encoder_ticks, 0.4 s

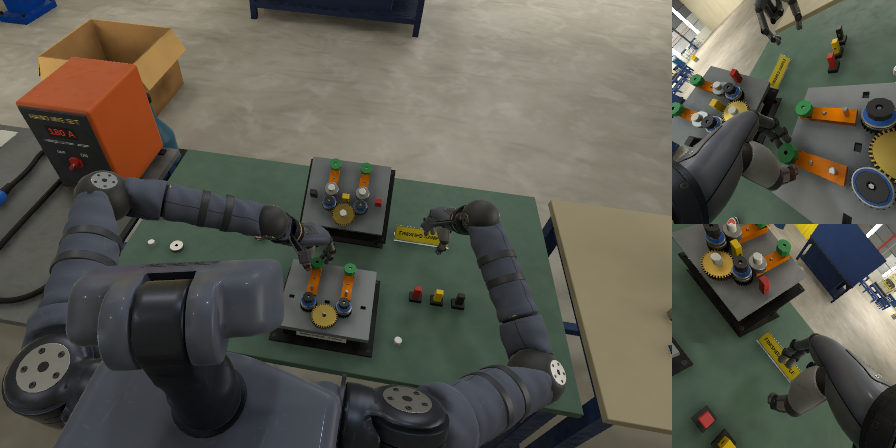R joints 48 50 -35 90 62 -71 3, 620 -323 133, 0 0 -100, 94 34 0, 48, tips 15 15 124, 24 78 126, 6 78 125, -10 40 65, -21 39 59. L joints 95 22 -112 100 64 -40 48, 529 -36 93, -2 -2 -100, -70 72 0, 32, tips 15 -22 124, 24 -70 125, 6 -68 125, -10 -43 56, -22 -42 51. Torso joints 721. Base. Camera -96 -145 938, 67 7 -74, 15 -99 4
2598,2618,1651,3070,2748,1235,2078,48,15,15,124,24,78,126,6,78,125,-10,40,65,-21,39,59,3132,2298,779,3183,2779,1596,2593,32,15,-22,124,24,-70,125,6,-68,125,-10,-43,56,-22,-42,51,721,0,0,2048

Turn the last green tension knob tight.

2598,2618,1651,3070,2748,1235,2078,48,15,15,124,23,79,125,6,78,125,-10,40,65,-21,39,59,3132,2298,779,3183,2779,1596,2593,60,15,-9,124,24,-84,125,6,-84,125,-10,-41,63,-21,-39,57,721,0,0,2048
